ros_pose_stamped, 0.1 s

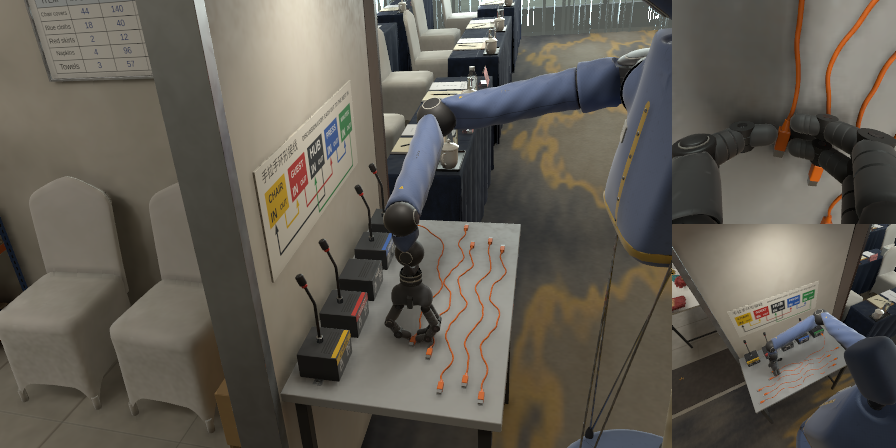R 681 97 6, 0 8 -100, -100 4 1, 12, tips 0 -19 158, 15 16 160, -15 15 160. Base. Camera 531 1491 1085, 21 -87 -45, -98 -18 -10
pose: {position: {x: 0.6806, y: 0.0966, z: 0.0058}, orientation: {x: -0.691, y: 0.722, z: 0.031, w: 0.027}}
gripper: {position: 0.0116}
thumb: {thumb_x: 0.0000, thumb_y: -0.0186, thumb_z: 0.1584}
index: {index_x: 0.0152, index_y: 0.0158, index_z: 0.1598}
middle: {middle_x: -0.0152, middle_y: 0.0153, middle_z: 0.1599}
base: {forward: 0.0000, left: 0.0000, turn_left: 0.000}

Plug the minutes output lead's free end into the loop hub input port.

gripper: {position: 0.0035}
thumb: {thumb_x: 0.0000, thumb_y: -0.0145, thumb_z: 0.1585}
index: {index_x: 0.0152, index_y: 0.0108, index_z: 0.1598}
middle: {middle_x: -0.0152, middle_y: 0.0103, middle_z: 0.1599}
base: {forward: 0.0001, left: 0.0000, turn_left: 0.000}
